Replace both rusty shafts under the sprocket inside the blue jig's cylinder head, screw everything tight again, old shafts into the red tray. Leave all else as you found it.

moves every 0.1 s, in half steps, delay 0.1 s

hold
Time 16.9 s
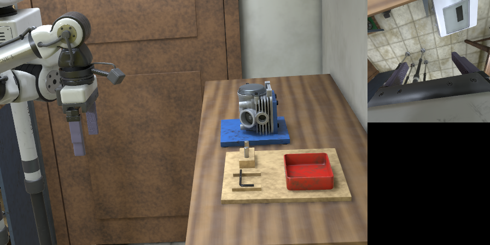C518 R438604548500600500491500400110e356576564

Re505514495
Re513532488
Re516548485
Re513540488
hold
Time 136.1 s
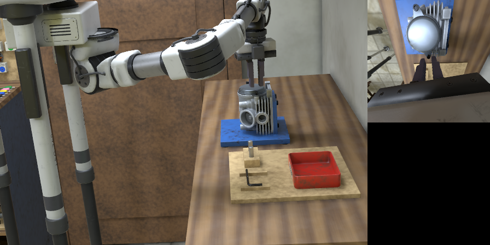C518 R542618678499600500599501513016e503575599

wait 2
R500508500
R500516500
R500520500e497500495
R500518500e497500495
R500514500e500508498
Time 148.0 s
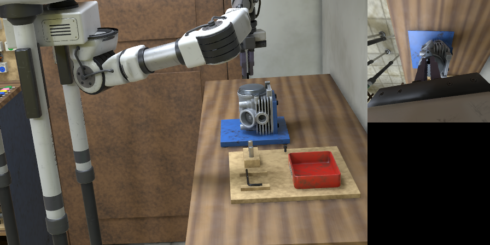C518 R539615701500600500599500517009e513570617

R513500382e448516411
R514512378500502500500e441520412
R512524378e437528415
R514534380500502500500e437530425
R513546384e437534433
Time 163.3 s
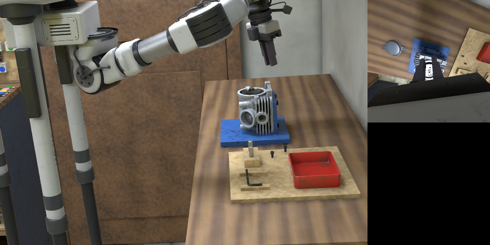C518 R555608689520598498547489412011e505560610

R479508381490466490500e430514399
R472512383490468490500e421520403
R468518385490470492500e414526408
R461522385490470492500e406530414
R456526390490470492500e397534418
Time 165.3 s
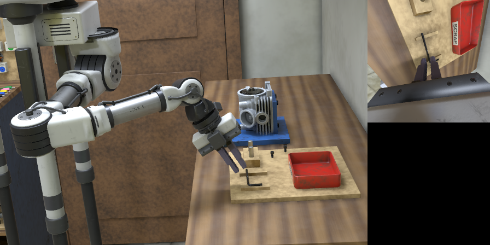C518 R521648598549587496587450494011e408603568

R502504498
hold
hold
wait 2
R508518500
R517534498500500498500
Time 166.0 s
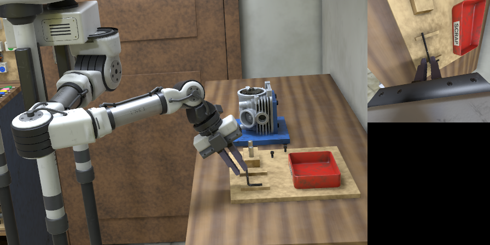C518 R521648598550587496587450495011e408603568

R519536498
R515526499
R508514500
R502504498
hold
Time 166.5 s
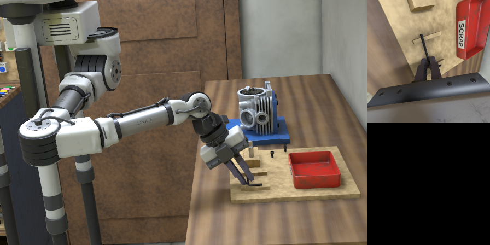C518 R524655597550586497586450495011e411608568

hold
R500502498500500500497
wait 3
R500502500500500500497
hold
hold
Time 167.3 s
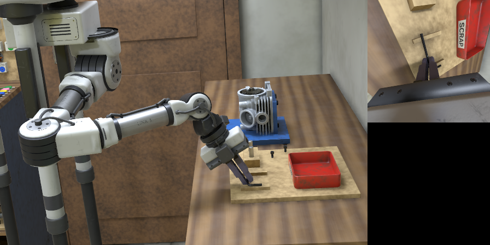C518 R525655597550586497586449495005e411608568

hold
R501486504506504501500
R503470513516510503508
R507456532527516508500
R511450554536522512500
R517444571542526515500e558486486
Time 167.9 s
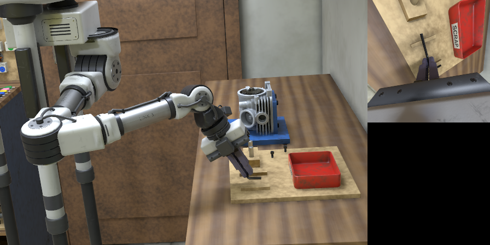C518 R525650601548588503587453483005e414607568

R521440582546528516500e568484488
R523438591545530518500e574484489
R524438597545530520500e581488495
R525440600544528524500e584486498
R527442600544528526500e585484502
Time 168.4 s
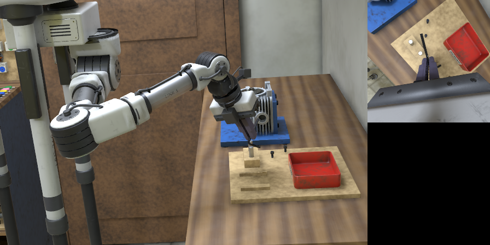C518 R531633623538588528582482446005e433603565

R527442602541528527500e585484506
R527442604541528527500e583484512
R527446604541528529500
R527450602538526531500
R527454600538526533500e576492525
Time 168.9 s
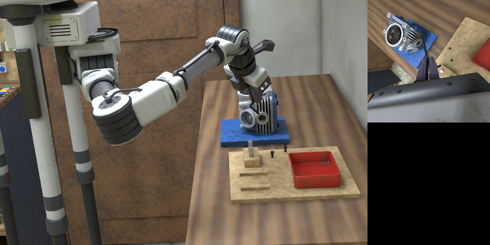C518 R539616654525580555561531427005e461597569

R526458598537524537500e574496528
R524466595537522539500e567504529
R525474593537522539500e563508532
R522484587535520538500e553516530
R518496576531518537500
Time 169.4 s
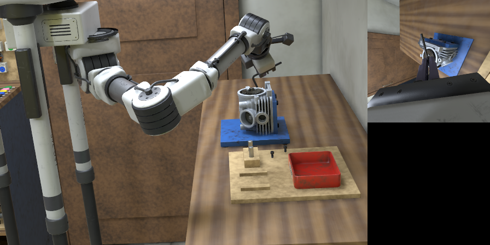C518 R547607680514564575527571435005e479598577

R514512556526514532500
R510520537521510527500
R504522519514508519500
R502520511508504510500
R499516504505502505500
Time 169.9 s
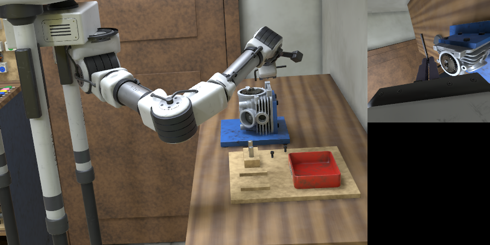C518 R550610691508551585502586448005e484605581

R500510502503502505500
R500504500
hold
hold
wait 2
R500512500500500500490
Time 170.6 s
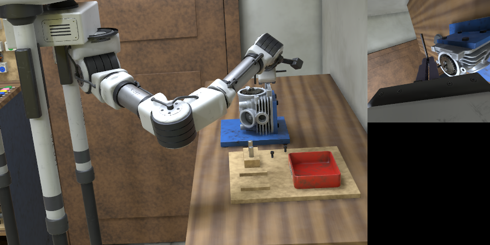C518 R550612692507550587498587450005e484608581

R502520500e496506499
R502518500e498502500
R500510500
R500506500
R500504500
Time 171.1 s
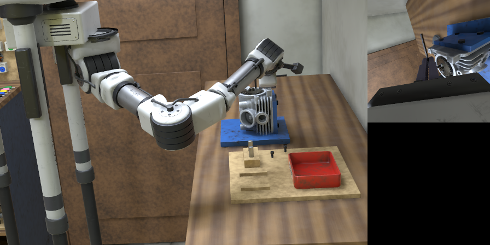C518 R550616692507550587498587450004e483609581

R500504500
hold
hold
hold
R500502500
R500504500
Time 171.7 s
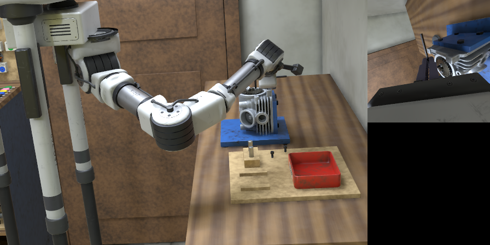C518 R550617692507549587498587451004e483609581

hold
hold
R500500498500500500514
hold
hold
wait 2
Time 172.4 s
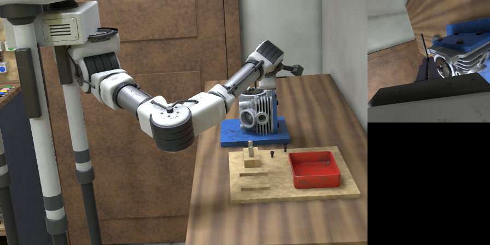C518 R550617692507549587498587451017e483610581

R500500500
R502500500498500502500
R506504501489500514500
R512506501478498524500
R516506499470498518500
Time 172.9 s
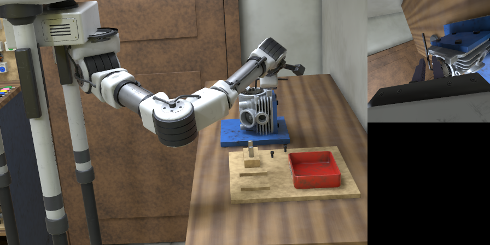C518 R551618692502557582490582444018e487604583

R516506499461496508500
R516506499456496503500e545404536
R516506499454496502500e544402544
R518506500452496504500e543408554
R519506498452496504500e543418565
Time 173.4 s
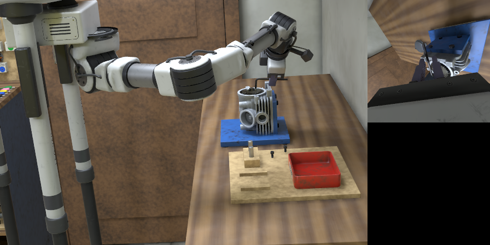C518 R556620691495584554489553416018e499580594

R519502498453494502500
R517504496453494502500
R517504498456496503500
R515504497460498504500
R513502497465496503500
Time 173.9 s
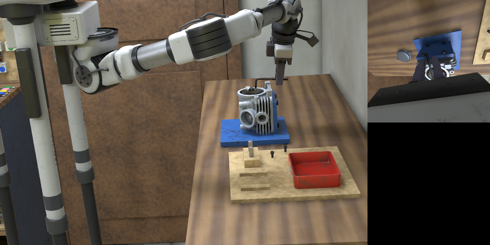C518 R560620690491598518492517402018e508567609

R511502496471496500500e517474553
R506502499484498501500e508484530
hold
hold
hold
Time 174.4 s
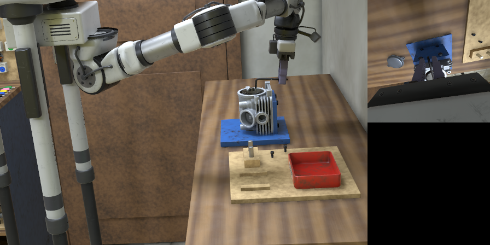C518 R562621690489599501493500400018e511562621

R500500500
hold
R500500500500500500482
hold
hold
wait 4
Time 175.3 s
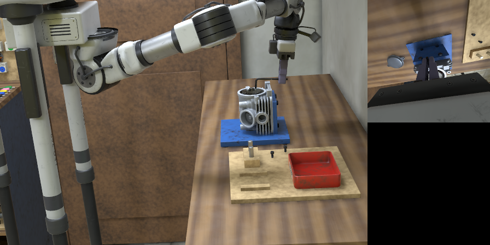C518 R562621690489599501493500400004e511562621

hold
R499500504501494496500
R499496514500480492500
R499496522500470492500
R497498524501468494500e505498513
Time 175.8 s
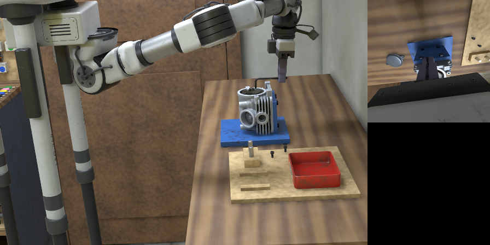C518 R562620692493600500504500400004e511561621

R497500522500468498500e505500513
R495502521500468500500e507502516
R495502521502468500500
R493500521502468500500
R491500521500468498500
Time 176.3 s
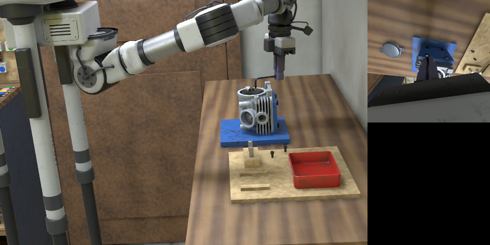C518 R561620698494600498534500406004e513562625

R491500521500468498500
R495502515500476502500
R499506506498494508500
R502506500496504507500
R502504500
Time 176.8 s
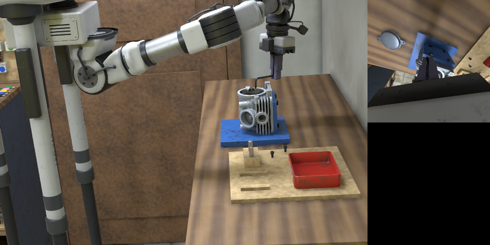C518 R560621701491599495550500414004e516564629

hold
hold
R502502500502500500510
R502502500502500500507
hold
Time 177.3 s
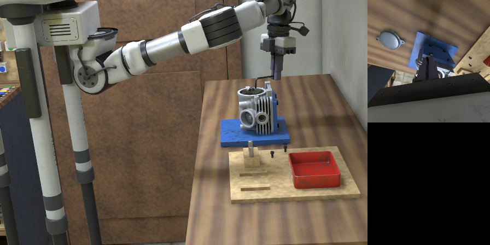C518 R560621701490599495551501414008e516565629

hold
R490498492500502500500
R473496482500504500500e486484472
R457496472
R444502467500502500500
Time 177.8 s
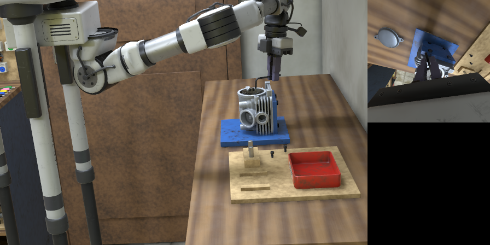C518 R556621698491599496549501413011e514563627

R442506467
R449506471
R463504480500500500500
hold
R496500499
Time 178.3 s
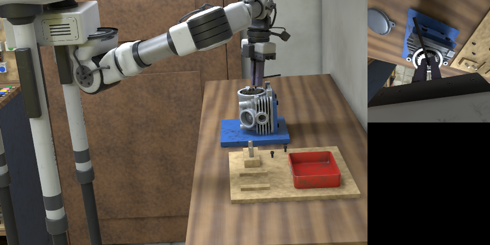C518 R543622691491600496548501413011e509562615

hold
R500500500
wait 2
R500500498500500500489
R500498498
hold
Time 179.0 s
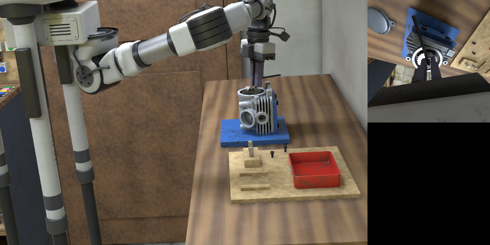C518 R543622691491599496548501413011e508562614

R500500500500492498500e498496500
R498502498506454491500e493504484
R498502498513412486500
R498502498510390490500e496532472
R500502498505386497500
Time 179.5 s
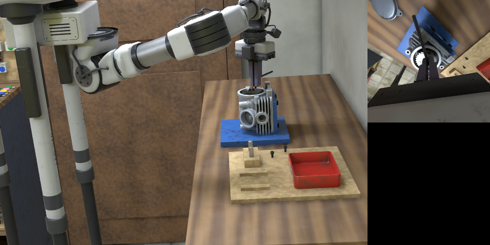C518 R543622691499600500581501442004e507564611

R500502498500388500500e507528497
R500502498500388500500
R500502498500386500500e506524499
R500502498498386500500
R500502498498388500500
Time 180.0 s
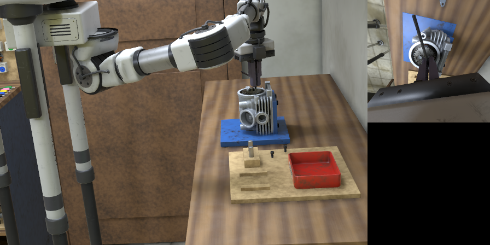C518 R543622691500600500585500552004e509573609

R502502498500388500500e506524501
R502502498500388502500
R502502498500388500500e505520503
R502502498500386500500e502514498
R502502498500386500500e497488497
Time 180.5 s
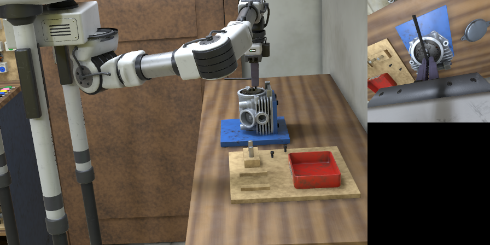C518 R543622691499600500496500600004e510579609

R502502498500388500500e498490500
R502502498500396498500
R502502498500434500500
R502502498500476500500
hold
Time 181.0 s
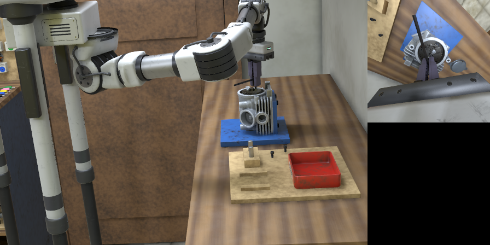C518 R543621691499600500431499573004e511579609

hold
R502496498
R500490500498508500500e498482502
R500490500498550500500e496474501
R500494500498594500500e496474501
